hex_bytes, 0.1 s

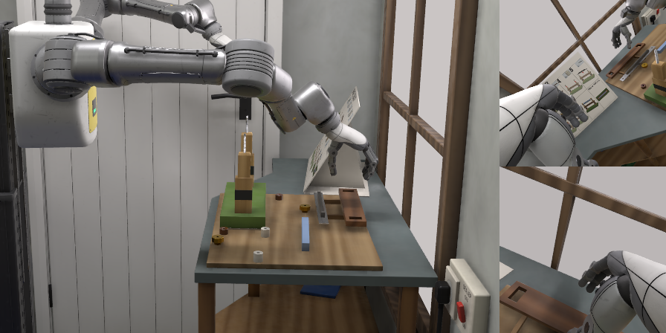R 265 477 1862, 1 96 27, 100 1 -5, 65, tips 12 10 134, 25 92 135, 6 92 136, -12 93 131. L -56 304 2269, 0 100 0, -96 0 28, 59, tips 13 -13 134, 25 -89 136, 6 -89 135, -11 -89 131. Camera 609, 0 25 97, 100 -1 0

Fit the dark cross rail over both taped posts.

8878368C07F97688045D98008008008008008008008008008008008008007FF8008008008006E2800800800800800800800800800800800800
